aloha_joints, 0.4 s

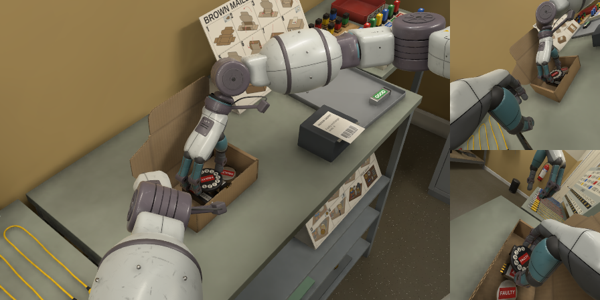R joints 98 30 -85 84 102 -57 -45, 745 30 58, -1 0 -100, 0 100 0, 66, tips 22 13 153, 30 101 155, 5 98 154. L joints 96 72 -81 122 59 -42 30, 671 249 156, 15 -9 -98, -85 50 -17, 47, tips 22 -24 153, 30 -92 154, 6 -92 155. Torso joints 467. Base. Camera 141 670 952, 48 -56 -68, -76 -65 0
[1.667, 1.257, -1.416, 2.123, 1.030, -0.732, 0.518, 0.39, 0.022, -0.024, 0.153, 0.030, -0.092, 0.154, 0.006, -0.092, 0.155, 1.707, 0.521, -1.488, 1.458, 1.777, -0.987, -0.790, 0.56, 0.022, 0.013, 0.153, 0.030, 0.101, 0.155, 0.005, 0.098, 0.154, 0.467, 0.000, 0.000, 0.000]

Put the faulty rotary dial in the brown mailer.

[1.667, 1.257, -1.416, 2.123, 1.030, -0.732, 0.518, 0.39, 0.022, -0.024, 0.153, 0.030, -0.091, 0.154, 0.006, -0.091, 0.155, 1.706, 0.521, -1.504, 1.454, 1.781, -0.970, -0.799, 0.43, 0.022, 0.032, 0.151, 0.030, 0.088, 0.154, 0.005, 0.091, 0.153, 0.467, 0.000, 0.000, 0.000]
